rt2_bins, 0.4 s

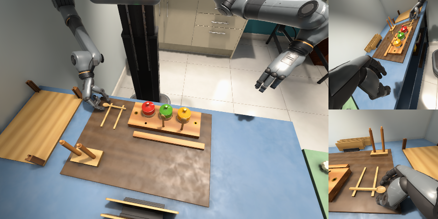R 364 -123 24, 17 62 -77, 91 -39 -12, 17, tips 17 23 123, 26 70 125, 6 44 74, -13 40 67. L 355 551 189, 0 1 -100, -72 70 1, 32, tips 17 -23 123, 26 -71 124, 6 -71 124, -13 -40 66. Base. Camera 785 184 631, -55 -2 -83, -4 100 0

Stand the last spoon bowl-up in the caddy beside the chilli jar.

0 128 128 128 128 128 128 228 128 131 128 128 124 128 128 128 128 128 128 128 128 128 128 128 128 128 171 128 128 128 128 128 128 128 128 128 128 128 128 128 128 128
